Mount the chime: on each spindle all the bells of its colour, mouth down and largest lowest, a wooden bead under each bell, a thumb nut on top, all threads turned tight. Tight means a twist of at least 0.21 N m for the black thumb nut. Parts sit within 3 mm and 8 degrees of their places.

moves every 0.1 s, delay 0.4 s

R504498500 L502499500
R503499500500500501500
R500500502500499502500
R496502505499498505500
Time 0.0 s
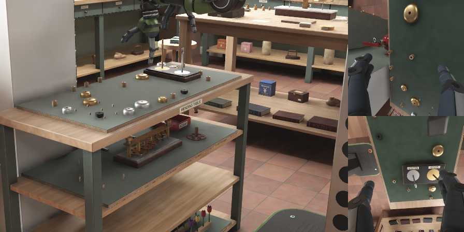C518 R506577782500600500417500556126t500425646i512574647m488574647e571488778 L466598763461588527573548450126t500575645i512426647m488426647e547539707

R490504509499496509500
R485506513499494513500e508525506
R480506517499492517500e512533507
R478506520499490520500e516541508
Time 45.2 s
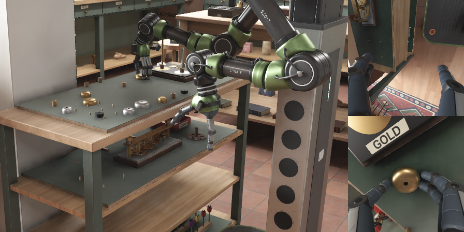C518 R468631798500600500548499412055t500463645i512538647m488533647e553588745 L518641645469592523574539445126t500575645i512426647m488426647e591575590

R501481499
R501468500
R503451501
R505436504
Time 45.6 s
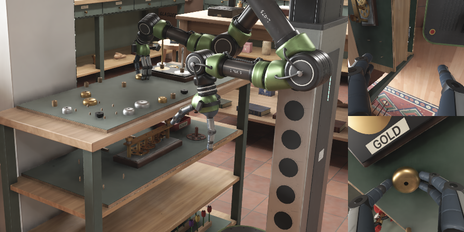C518 R468631798500600499548499412051t500465645i512533646m488532646e553588745 L518641645469592523574539445126t500575645i512426647m488426647e591575590

R510424509501500501500
R516420515
R526426524
R534438532
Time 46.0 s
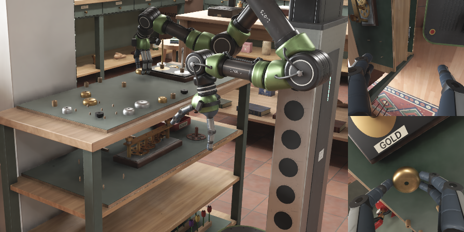C518 R469621799500600499548499412051t500465645i512534646m488533647e551586747 L518641645469592523574539445126t500575645i512426647m488426647e591574590

R541458539
R544478542
R538493537i500495499m500490498
R530502528
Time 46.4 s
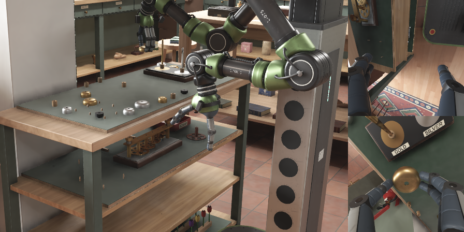C518 R474596804499600500548500412051t500465645i512534646m488533647e548582753 L518641645469592523574539445126t500575645i512426647m488426647e591574590

R518503516
R509502507
hold
hold
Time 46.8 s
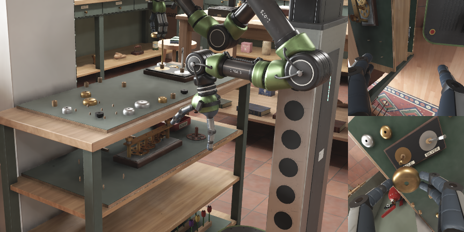C518 R486589818499600499548500412051t500465645i512534646m488533647e552582759 L518641645469592523574539445126t500575645i512426647m488426647e591574590

hold
R500506499501500500500
R500513498501500499500
R500516498
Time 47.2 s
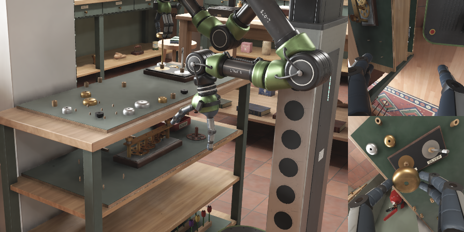C518 R489590821500600500548500412051t500465645i512533646m488533647e553582760 L518641645469592523574539445126t500575645i512426647m488426647e591574590

R500515499
R500512499
R500511499500500501500
R501514499499500502500
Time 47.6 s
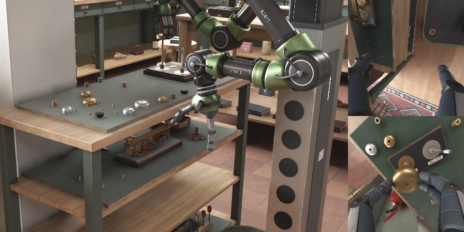C518 R489593820500600500548500412051t500465645i512533646m488533647e554583759 L518641645469592523574539445126t500575645i512426647m488426647e591574590

R502520499498500504500
R502527500495500510500
R502531501492500517500
R503533501490500521500
